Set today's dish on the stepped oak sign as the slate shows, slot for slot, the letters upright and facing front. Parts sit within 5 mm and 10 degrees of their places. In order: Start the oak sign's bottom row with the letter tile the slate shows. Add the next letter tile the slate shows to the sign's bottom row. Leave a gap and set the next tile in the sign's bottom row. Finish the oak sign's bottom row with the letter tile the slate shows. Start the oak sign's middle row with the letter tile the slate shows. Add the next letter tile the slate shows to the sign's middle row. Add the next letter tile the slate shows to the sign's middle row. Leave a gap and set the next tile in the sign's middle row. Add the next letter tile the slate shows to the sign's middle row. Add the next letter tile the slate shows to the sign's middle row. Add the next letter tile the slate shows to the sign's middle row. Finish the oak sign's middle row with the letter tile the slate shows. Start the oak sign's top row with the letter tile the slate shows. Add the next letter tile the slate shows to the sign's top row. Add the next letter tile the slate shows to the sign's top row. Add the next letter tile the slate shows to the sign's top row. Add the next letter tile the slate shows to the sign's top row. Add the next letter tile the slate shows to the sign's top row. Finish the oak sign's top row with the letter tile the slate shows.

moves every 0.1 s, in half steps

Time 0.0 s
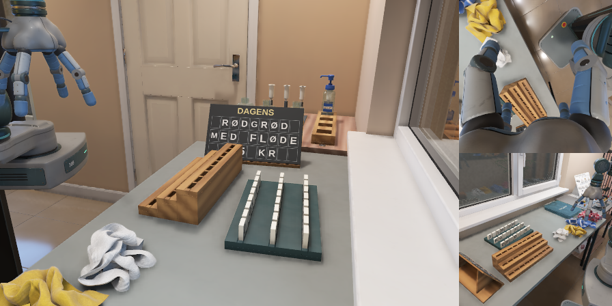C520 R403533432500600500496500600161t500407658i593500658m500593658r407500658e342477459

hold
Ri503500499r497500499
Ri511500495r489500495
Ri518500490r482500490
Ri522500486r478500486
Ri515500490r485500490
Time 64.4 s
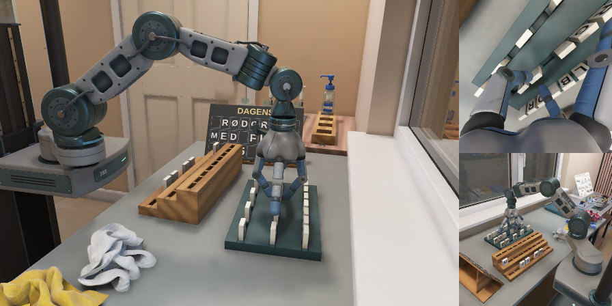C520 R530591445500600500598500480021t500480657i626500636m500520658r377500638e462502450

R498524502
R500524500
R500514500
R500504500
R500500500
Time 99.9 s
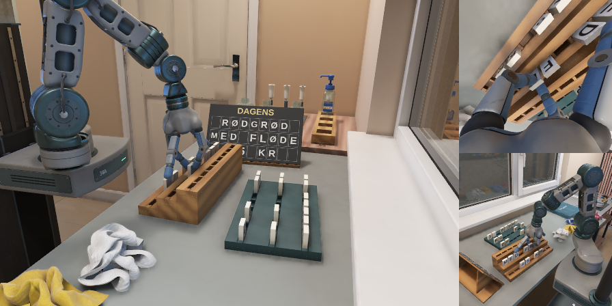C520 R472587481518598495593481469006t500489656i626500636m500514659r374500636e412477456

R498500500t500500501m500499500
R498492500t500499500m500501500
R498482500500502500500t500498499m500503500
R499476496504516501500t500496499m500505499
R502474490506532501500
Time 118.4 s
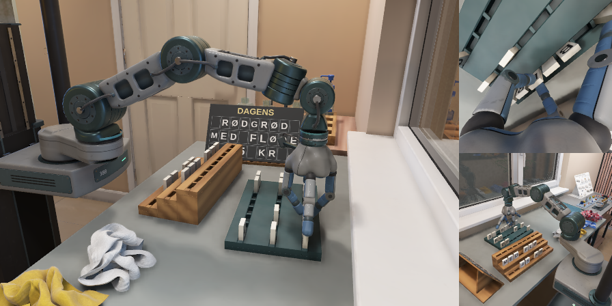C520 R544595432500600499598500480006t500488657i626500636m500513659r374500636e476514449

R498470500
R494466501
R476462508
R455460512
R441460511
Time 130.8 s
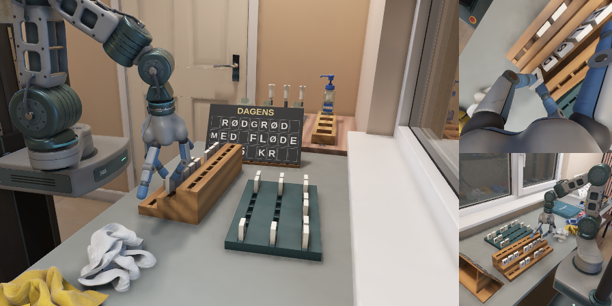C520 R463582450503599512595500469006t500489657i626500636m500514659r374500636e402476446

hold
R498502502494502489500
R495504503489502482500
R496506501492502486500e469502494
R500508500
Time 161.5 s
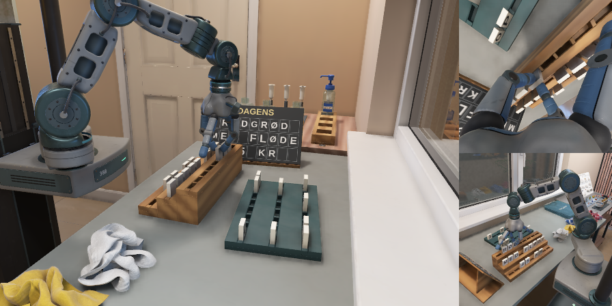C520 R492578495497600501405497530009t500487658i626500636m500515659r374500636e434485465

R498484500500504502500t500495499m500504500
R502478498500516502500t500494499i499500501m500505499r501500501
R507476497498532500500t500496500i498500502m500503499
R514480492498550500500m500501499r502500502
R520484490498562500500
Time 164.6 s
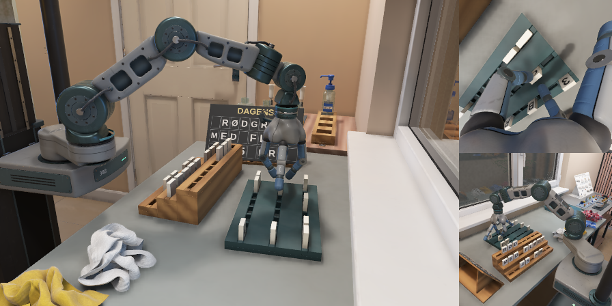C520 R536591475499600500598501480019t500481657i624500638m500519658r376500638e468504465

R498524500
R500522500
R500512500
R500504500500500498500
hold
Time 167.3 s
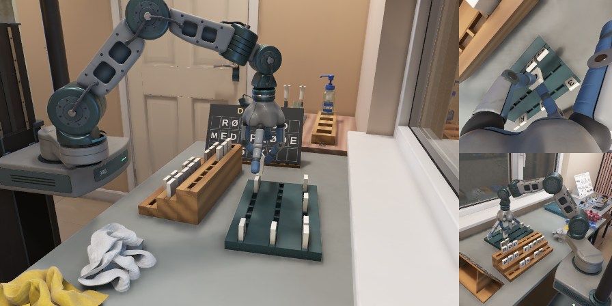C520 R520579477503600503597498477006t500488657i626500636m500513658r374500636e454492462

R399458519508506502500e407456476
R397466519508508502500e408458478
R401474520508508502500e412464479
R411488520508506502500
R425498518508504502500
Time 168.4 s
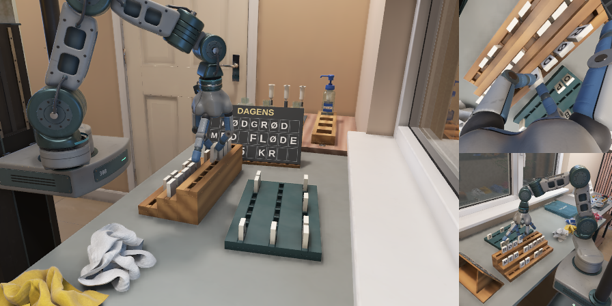C520 R488574484503599511595500469006t500488657i626500636m500513658r374500636e424480455

R500504500500502490500
R498508500497502483500
R496508499496502487500
R498510500499500494500
R500508498
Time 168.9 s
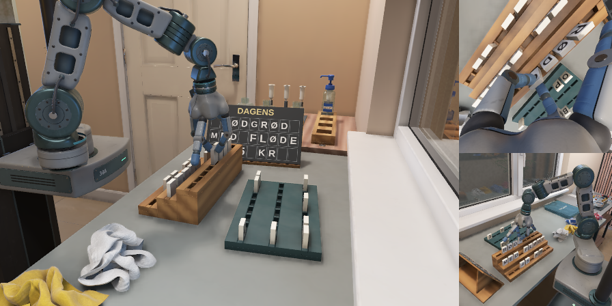C520 R488576484512599510594492468006t500488657i626500636m500513658r374500636e420479455

R499504496500500500500
R498504498498500502500
R500506502496500501500
R503508507491500502500
R504510509487500504500
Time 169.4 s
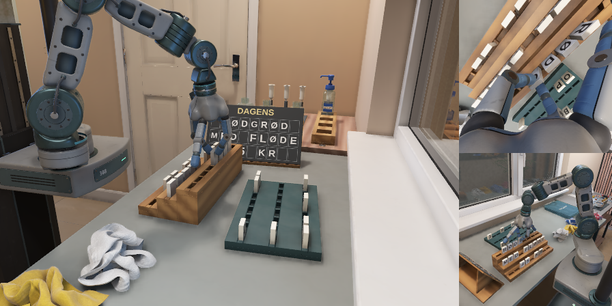C520 R488577484511599507595491469006t500488657i626500636m500513658r374500636e422480456

R504510509485500505500
R501506506487500504500
R501504504
R500502502
hold
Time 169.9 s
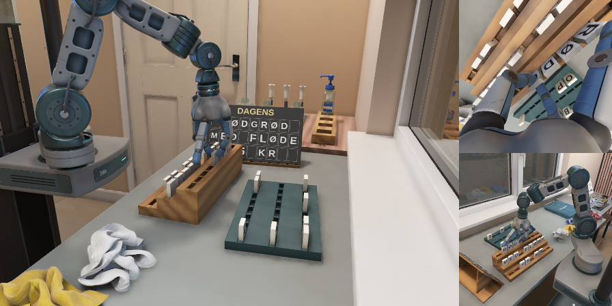C520 R489579485509600498595491469006t500488657i626500636m500513658r374500636e425480460

hold
R498500500t500500501m500499499
Rt500500501m500499500
R498492500t500499500m500501500
R498482498t500497499m500503500
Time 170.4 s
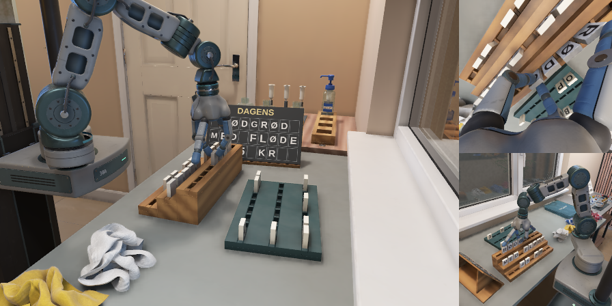C520 R488579485509600498595491469009t500487658i626500636m500515659r374500636e425480460

R502470488500498502500t500495499m500504499
R507462475t500495500i499500501m500505499r501500501
R522470457499498504500t500497500i498500502m500503499
R537482444501496504500r502500502
R554496431501496504500
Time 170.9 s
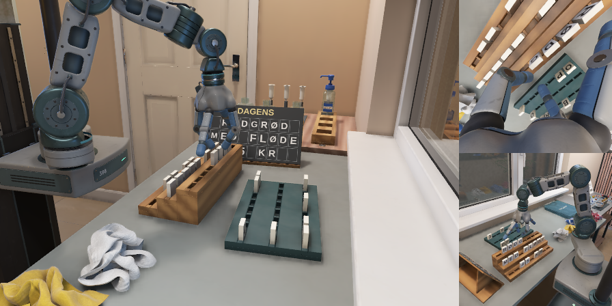C520 R493571477506600499596494472019t500482657i625500637m500519658r375500637e425480457

R564508419500496502500m500499500
R572518412500496502500
R579526407500496502500
R585532404500496502500
R587536405500496502500e585556469
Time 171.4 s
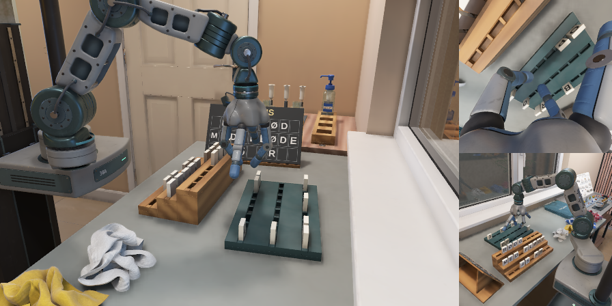C520 R512576454503600500597497476018t500482657i624500638m500518658r376500638e442487452

R587538407500496502500e586564467
R584540410500496502500e583568469
R579540415
R574538422498498500500
R563532435498496500500
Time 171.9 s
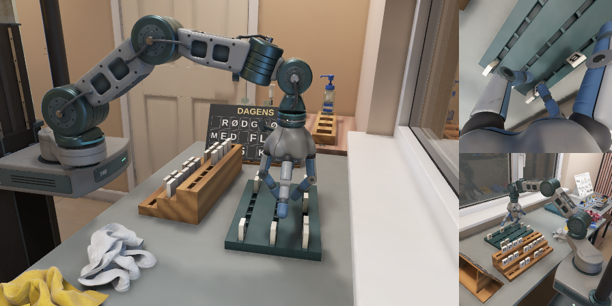C520 R534586430500600500598500479018t500482657i624500638m500518658r376500638e465506444

R553528449
R535520466
R520512481498500500500
hold
hold
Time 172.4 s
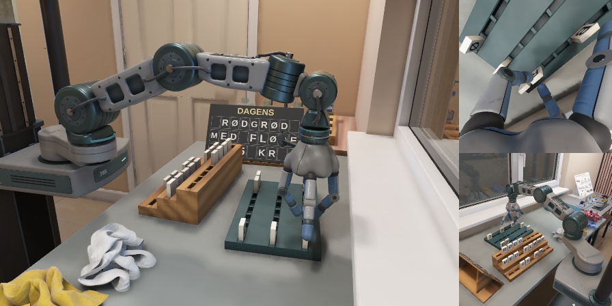C520 R542591422499600500598501480018t500482657i624500638m500518658r376500638e474517442

hold
hold
hold
R500500500
R500506500
R502516500
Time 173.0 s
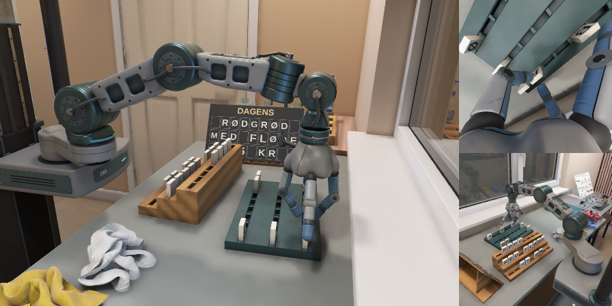C520 R542592422500600499598500480018t500482657i624500638m500518658r376500638e474517442

R502524500502500498500
R500524500
R498516498
hold
R502502500
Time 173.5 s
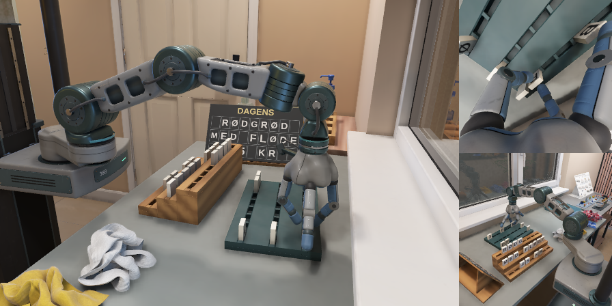C520 R542596422500600500598500480018t500482657i624500638m500518658r376500638e474518441

hold
R500500500
Rt500507501i502500498m500494500r498500498
hold
Rm500494500r498500498
hold
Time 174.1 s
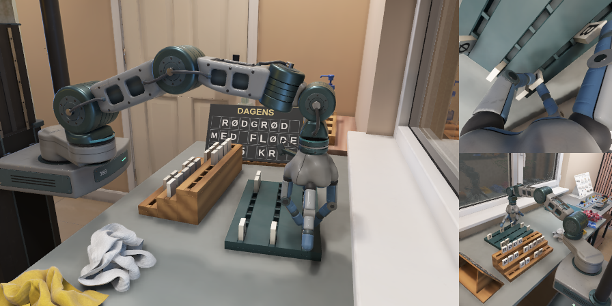C520 R542596422500600500598500480008t500487658i626500636m500514658r374500636e474518441

Rt500503498m500494498
Rt500504497m500492497
Rt500505496m500491496
Rt500506496m500490495
Rt500507497m500490495
Rt500508497m500489494
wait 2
R500490500
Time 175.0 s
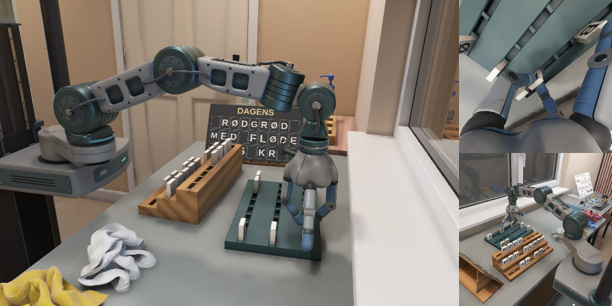C520 R542596422500600500598500480006t500488658i626500636m500512658r374500636e474518441

R500480500
R500472500
R497466504
R482462517
R465460534502502500500
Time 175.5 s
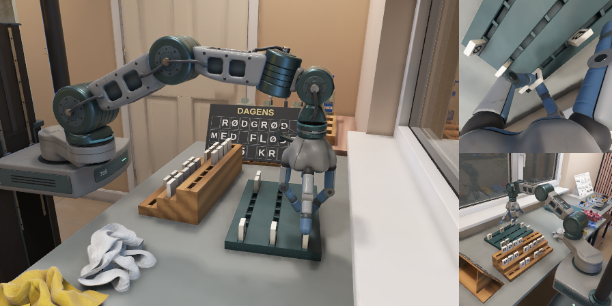C520 R540587424500600500598500480006t500488658i626500636m500513658r374500636e472513442

R446460549504504501500e442438505
R433462561504504501500
R421464572504504499500
R413466581506504499500
R408468586506506499500
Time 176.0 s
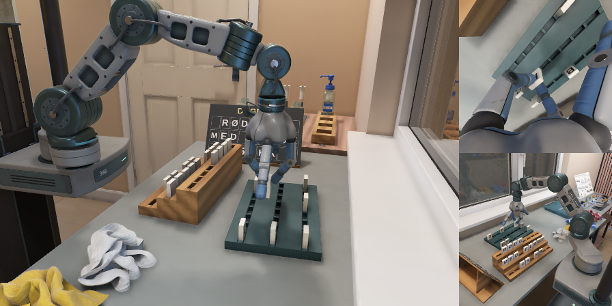C520 R520578442502600504597499476006t500488658i626500636m500513658r374500636e452495445

R406472588508506502500
R405476590508506502500
R408480586508506502500
R413486581506504501500
R421492574506504501500
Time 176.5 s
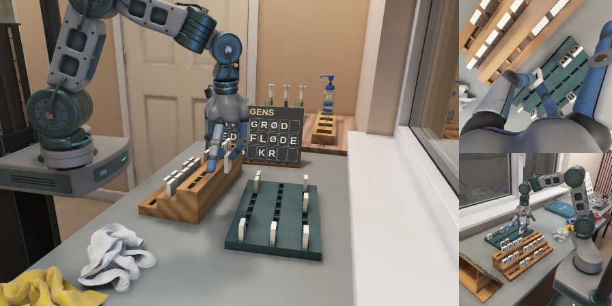C520 R496573465503600508596499471006t500488658i626500636m500513658r374500636e430482451

R433500565506504501500
R446504551
R463508534504502501500
R480508519
R493504507
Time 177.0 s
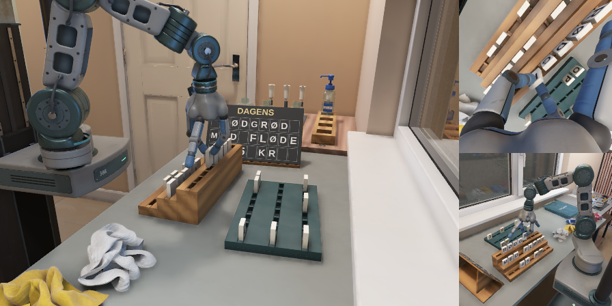C520 R485574475504599511595500469006t500488658i626500636m500513658r374500636e420478452

hold
R500500500
hold
R500502500
R500508500500500498500
R498514498499500496500
R497512495
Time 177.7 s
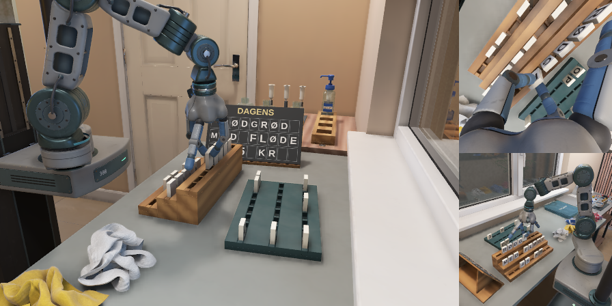C520 R485576475505599511595499469006t500488658i626500636m500513658r374500636e420478452

R497506495
R500502498
R502504502496500501500
R503508507491500502500
R502512511487500504500
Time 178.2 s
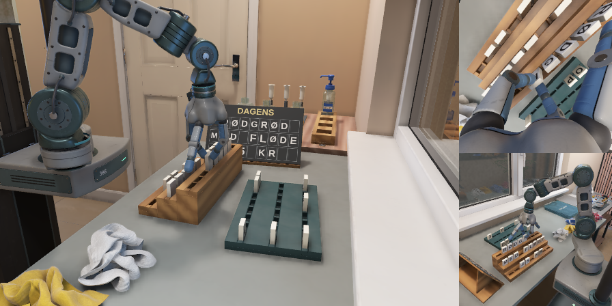C520 R485577475504600508595498469006t500488658i626500636m500512658r374500636e421479453

R502510509485500503500
R502506509487500504500
hold
hold
hold
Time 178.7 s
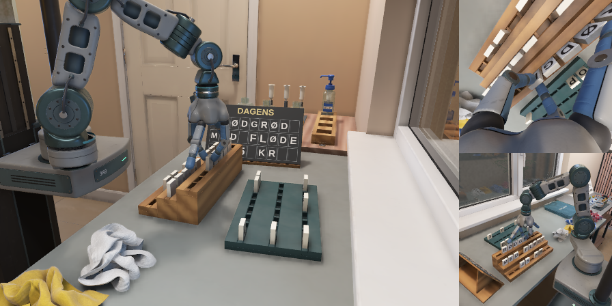C520 R486579476502600500595498469006t500488658i626500636m500513658r374500636e424479457

hold
R500502500t500501500m500499500
R498500500t500501500m500499500
R498492502t500499500m500501500
R498484500500502500500t500497499m500502499
R500478492500516500500t500495499m500504499
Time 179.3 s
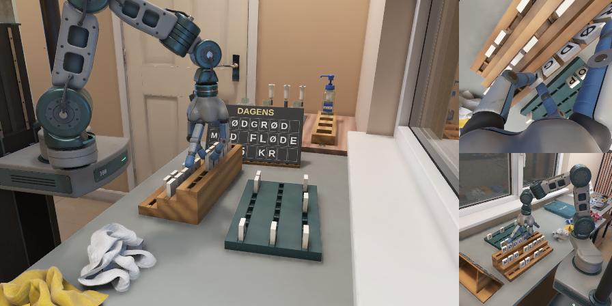C520 R485577476502600500595498469010t500486658i626500636m500515659r374500636e423479456

R501476484500534500500t500495499i499500501m500506499r501500501
R505478474502550500500t500497500i498500502m500504499
R508484469502560502500r502500502e493506484
R512490459502570502500e501506486
R513496454500576500500m500499500e504504489
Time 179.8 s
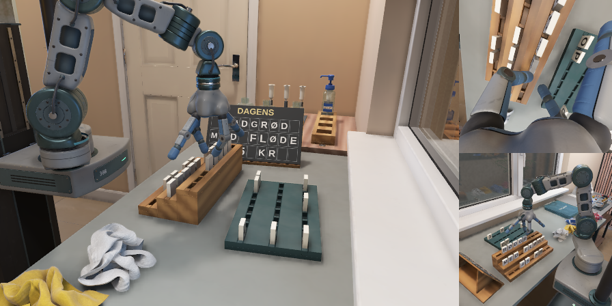C520 R487572468501600500570499428019t500481657i625500637m500519657r375500637e421479453

R518502450500580500500
R519508445502582500500
R522514439502582500500
R524518437500582500500
R524520437500582500500
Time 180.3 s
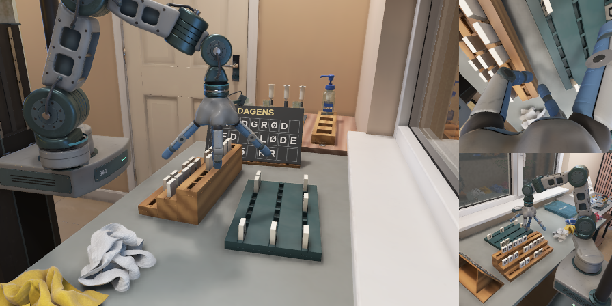C520 R493575454501600500501500400018t500481657i624500638m500518657r376500638e426481450

R525522435500582500500
R527526436500582500500
R526528438500582498500
R524528439500582498500
R524528439500582500500
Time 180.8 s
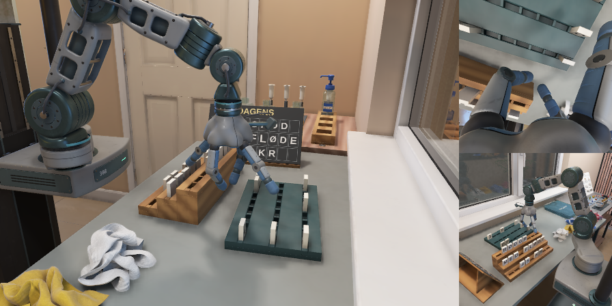C520 R499582437500600501431501427018t500481657i624500638m500518657r376500638e435484445

R525526444498582500500
R522526449498580500500e528524479
R517524452500576500500
R516522456500572500500
R517518467500562500500
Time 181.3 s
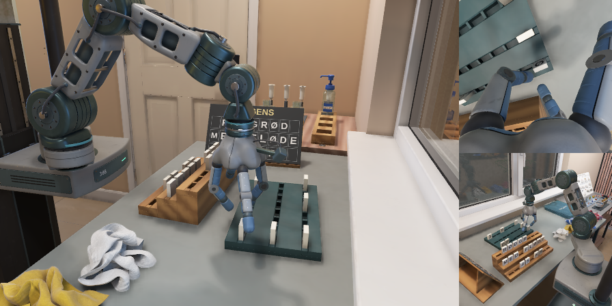C520 R505589423500600500400500492018t500481657i624500638m500518657r376500638e443490439

R513514474498550500500
R506510481498534500500e515502499
R504504489500518500500e515492507
R502502498500506500500
hold
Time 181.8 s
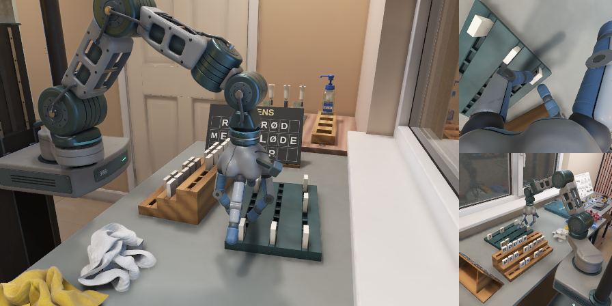C520 R507591419500600500402500520018t500481657i624500638m500518657r376500638e448491439

R498500500
hold
hold
R498510500
R498520500498502500500
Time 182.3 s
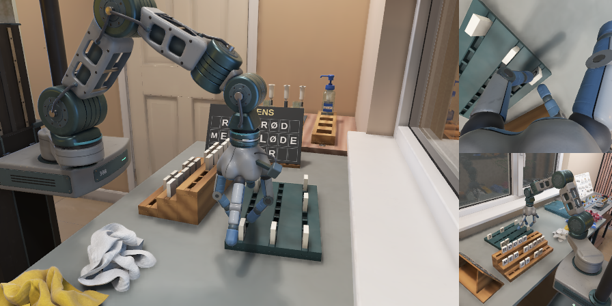C520 R507592419500600500402500519018t500481657i624500638m500518657r376500638e448491439

R500524500
R502520500500500498500
hold
hold
hold
hold
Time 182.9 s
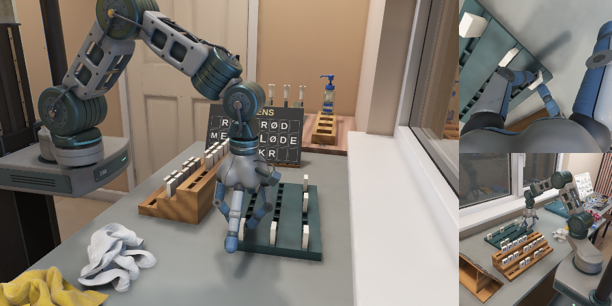C520 R507596419501600500402501520018t500481657i624500638m500518657r376500638e449492439

Rt500507500i502500498m500494500r498500498
hold
Rm500494500
hold
Rt500503499m500495499
Rt500505499m500493499
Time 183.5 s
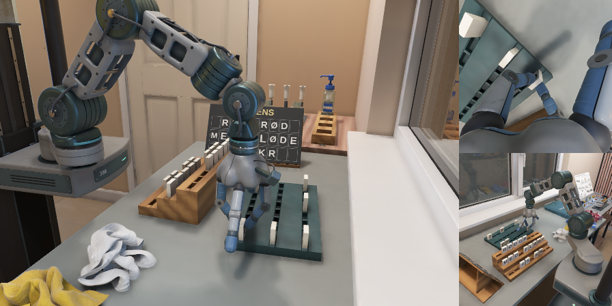C520 R507596419501600500402501520007t500487658i626500636m500513658r374500636e449492439

Rt500506498m500492498
R500502500t500507497m500491496
Rt500508496m500491495
Rm500493496
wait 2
R500492500
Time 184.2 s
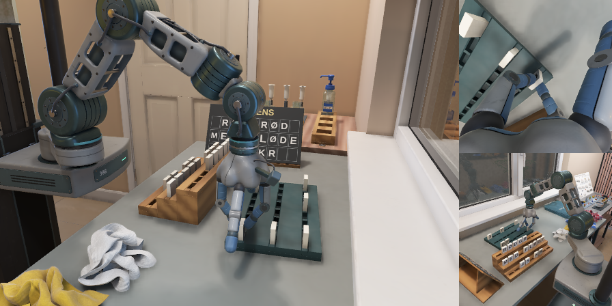C520 R507596419501600500402501520006t500489658i626500636m500513659r374500636e449492439

R500482500
R500472500
R500466500500498500500
R497464507500484500500
R493466515500466500500
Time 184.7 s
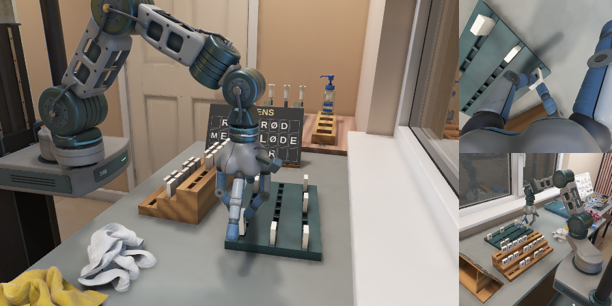C520 R507588419501600500401501515006t500489658i626500636m500514659r374500636e446489440

R488468522502450500500
R487470528502440500500
R481472533502430498500
R481474537502422498500
R478476541502420498500
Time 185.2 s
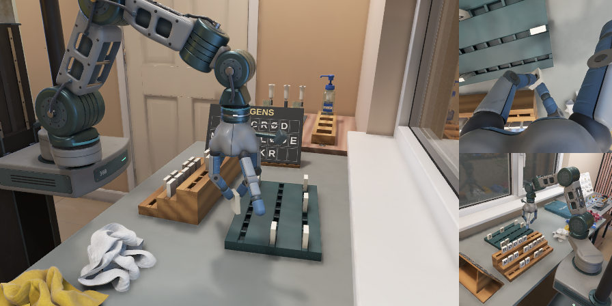C520 R503580427501600502409502458006t500489658i626500636m500514659r374500636e439485443

R477478545504420499500
R475480548505418497500
R475482548503418496500e462490507
R474484550501418496500e464492507
R472486552503418496500
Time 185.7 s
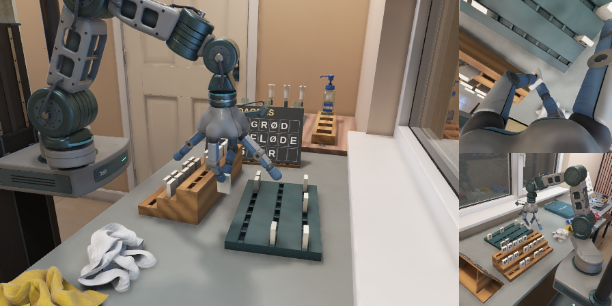C520 R496575440502600504464505407006t500489658i626500636m500514659r374500636e429481446

R474488552503418494500
R474490550503418494500
R474492550501418494500
R475494548501420494500
R477496545501420494500
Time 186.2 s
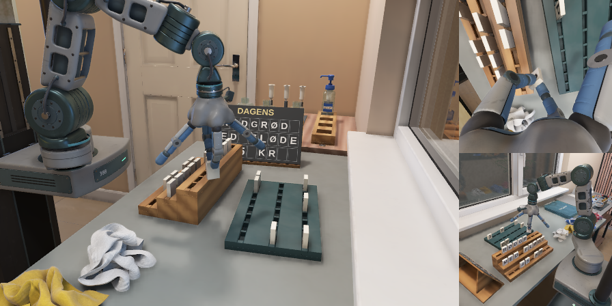C520 R489573453503600508539506408006t500489658i626500636m500514659r374500636e421479448

R478498541501420494500
R480502539502422492500
R483504535502428492500
R485506528501438494500
R488506520501450496500
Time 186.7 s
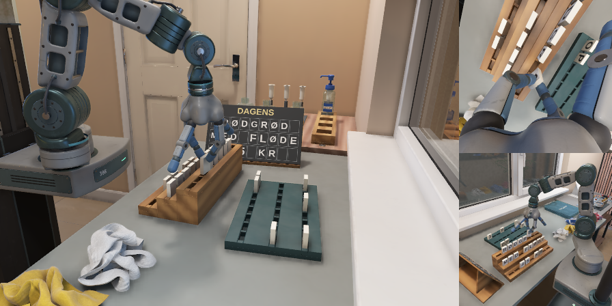C520 R483573463503599510588502453006t500489658i626500636m500514659r374500636e417478449

R493504515501468496500
R497502507500482498500
hold
hold
R500500500500500500500
hold
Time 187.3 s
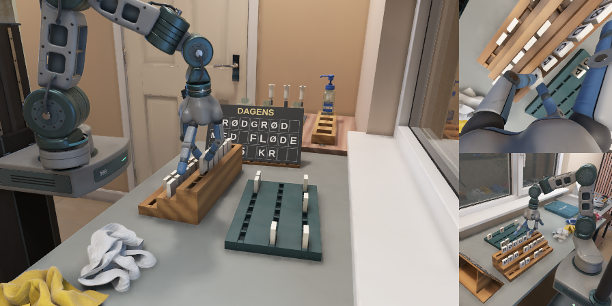C520 R482574465503599511595500469006t500489658i626500636m500514659r374500636e416478450

R500500500500500498500
R498500502499500494500
R495500503496500487500
R497506504
R500510500
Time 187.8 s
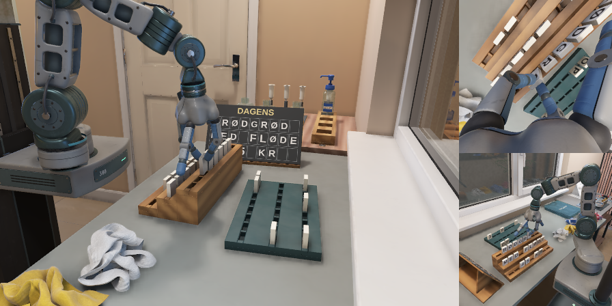C520 R482575466509599510595494469006t500489658i626500636m500514659r374500636e413477450

R501508496
R497504493
R496502497498500500500
R502504502496500501500
R503508507491500504500
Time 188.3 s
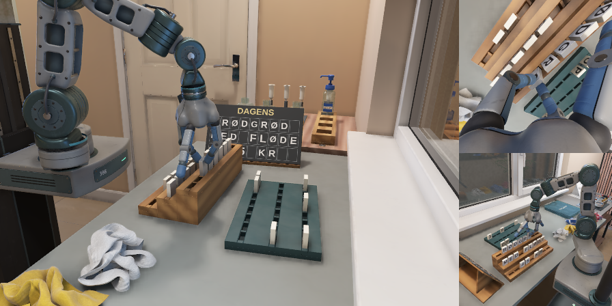C520 R482576465509599508595494469006t500489658i626500636m500514659r374500636e413477450

R502512511487500506500
R504510511485500503500
R502508509487500502500
hold
hold
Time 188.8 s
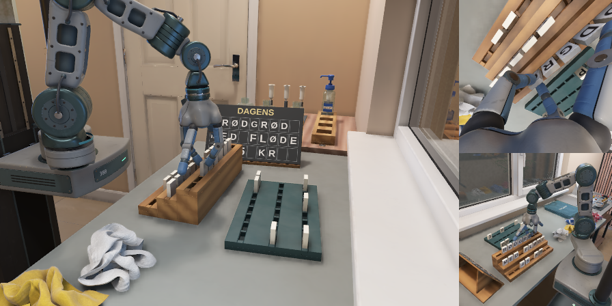C520 R482579467506600498595493470006t500489658i626500636m500514659r374500636e417478453

hold
Rt500499500m500499499
R498498502t500501500m500499500
R498492502t500498500m500502500
R498484500500504502500t500496500m500504500
R503476494502516502500t500493499i499500501m500506499r501500501
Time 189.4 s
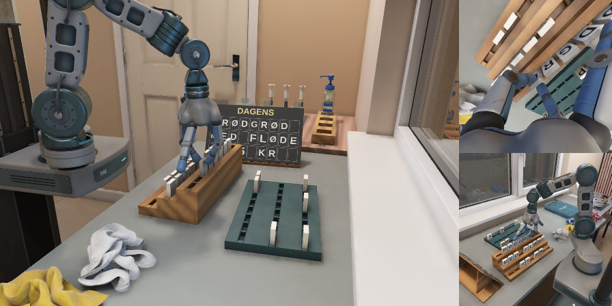C520 R482577467506600498595494469011t500486658i626500636m500516659r374500636e416477453

R507472487502532500500m500504498
R514474478502550498500t500497500i498500502m500501499r502500502
R524482470504562501500m500499499
R536490462504570501500
R543498455504576501500e534510490
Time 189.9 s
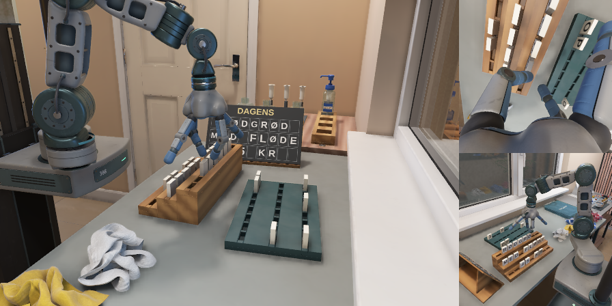C520 R487571460505600499570496429019t500481658i625500637m500519658r376500638e418477452

R548502450504580501500
R553508445504582501500
R561514445502582498500
R564518443502582498500
R565520439502582500500
